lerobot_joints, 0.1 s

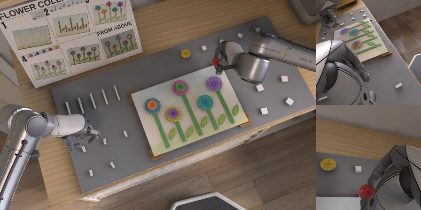R joints 77 56 -65 100 -122 71 -94, 684 -125 68, 9 27 -96, 96 -29 1, 13, tips 16 30 122, 18 72 124, 7 47 75, -11 45 67. L joints 69 93 -55 108 141 -80 -43, 484 362 150, -28 -5 -96, -18 98 0, 9, tips 17 -33 122, 18 -69 124, 7 -47 80, -11 -43 71. Torso joints 579. Base. Camera 250 194 1089, 31 -7 -95, -24 -97 0
{"right_j1.pos": 77.3, "right_j2.pos": 56.2, "right_j3.pos": -64.6, "right_j4.pos": 99.7, "right_j5.pos": -122.5, "right_j6.pos": 71.5, "right_j7.pos": -93.9, "right_grip.pos": 13, "right_thumb_x.pos": 16.3, "right_thumb_y.pos": 30.0, "right_thumb_z.pos": 122.2, "right_index_x.pos": 17.5, "right_index_y.pos": 72.4, "right_index_z.pos": 123.8, "right_middle_x.pos": 6.9, "right_middle_y.pos": 46.8, "right_middle_z.pos": 74.9, "right_ring_x.pos": -10.7, "right_ring_y.pos": 44.6, "right_ring_z.pos": 66.8, "left_j1.pos": 68.7, "left_j2.pos": 92.9, "left_j3.pos": -55.5, "left_j4.pos": 107.5, "left_j5.pos": 140.9, "left_j6.pos": -80.0, "left_j7.pos": -42.7, "left_grip.pos": 9, "left_thumb_x.pos": 16.7, "left_thumb_y.pos": -32.6, "left_thumb_z.pos": 122.3, "left_index_x.pos": 18.0, "left_index_y.pos": -68.8, "left_index_z.pos": 123.5, "left_middle_x.pos": 6.6, "left_middle_y.pos": -46.8, "left_middle_z.pos": 80.2, "left_ring_x.pos": -10.8, "left_ring_y.pos": -43.1, "left_ring_z.pos": 71.3, "t1.pos": 578.6, "forward.pos": 0.0, "left.pos": 0.0, "turn_left.pos": 0.0}

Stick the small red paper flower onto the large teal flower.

{"right_j1.pos": 78.2, "right_j2.pos": 55.0, "right_j3.pos": -64.9, "right_j4.pos": 107.4, "right_j5.pos": -124.1, "right_j6.pos": 77.5, "right_j7.pos": -85.4, "right_grip.pos": 9, "right_thumb_x.pos": 16.3, "right_thumb_y.pos": 32.0, "right_thumb_z.pos": 122.0, "right_index_x.pos": 18.2, "right_index_y.pos": 69.2, "right_index_z.pos": 122.9, "right_middle_x.pos": 6.9, "right_middle_y.pos": 46.8, "right_middle_z.pos": 75.4, "right_ring_x.pos": -10.6, "right_ring_y.pos": 44.3, "right_ring_z.pos": 66.2, "left_j1.pos": 68.7, "left_j2.pos": 92.9, "left_j3.pos": -55.5, "left_j4.pos": 107.5, "left_j5.pos": 140.9, "left_j6.pos": -80.0, "left_j7.pos": -42.7, "left_grip.pos": 9, "left_thumb_x.pos": 17.1, "left_thumb_y.pos": -33.1, "left_thumb_z.pos": 122.4, "left_index_x.pos": 17.8, "left_index_y.pos": -68.5, "left_index_z.pos": 123.4, "left_middle_x.pos": 6.2, "left_middle_y.pos": -47.4, "left_middle_z.pos": 79.8, "left_ring_x.pos": -10.8, "left_ring_y.pos": -43.6, "left_ring_z.pos": 70.9, "t1.pos": 578.6, "forward.pos": 0.0, "left.pos": 0.1, "turn_left.pos": 0.0}
